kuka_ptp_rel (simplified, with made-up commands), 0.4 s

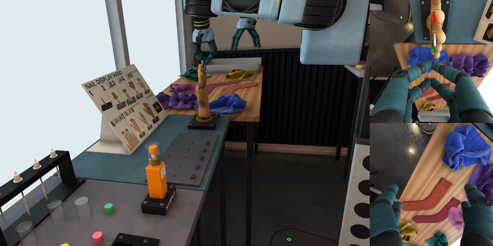R joints 94 74 -84 97 92 -99 -25, 462 -402 1118, 0 0 -100, 67 74 0, 112, tips 19 -66 131, 19 66 131, -19 66 131, -19 -66 131. L joints 99 13 -94 79 -78 75 80, 506 -52 1105, 4 -25 -97, 97 25 -2, 0, tips 18 6 130, 19 -6 131, -19 -6 130, -19 4 130. Torso joints 790. Base. Camera -27 976 1275, 51 -78 -36, -85 -52 -7

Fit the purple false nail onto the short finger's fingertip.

R: PTP_REL {A1 -0.03, A2 0.01, A3 -0.02, A4 -0.10, A5 0.00, A6 0.04, A7 -0.12}
L: PTP_REL {A1 0.39, A2 -3.90, A3 -0.80, A4 -5.18, A5 0.98, A6 3.56, A7 -0.41}
